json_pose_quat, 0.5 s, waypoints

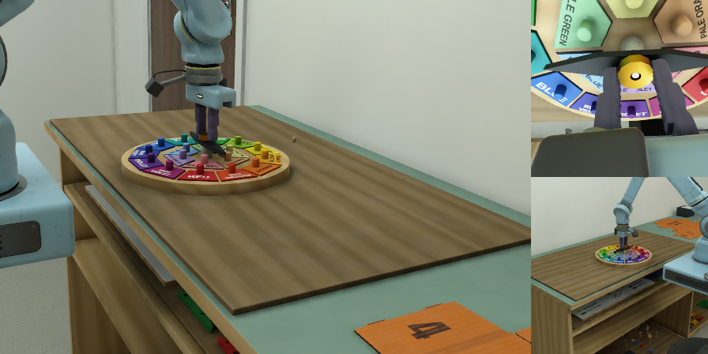R 485 156 839, 1 0 -100, 15 -99 0, 27. Base. Camera 3 -894 1126, 48 82 -31, 87 -50 4
{"arm": {"position": [0.485, 0.156, 0.839], "rotation": [0.002, 0.997, 0.076, 0.004], "gripper": 0.027}, "base": [0.000, 0.000, 0.000]}

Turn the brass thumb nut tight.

{"arm": {"position": [0.500, 0.150, 0.840], "rotation": [-0.003, 0.873, -0.488, 0.004], "gripper": 0.000}}
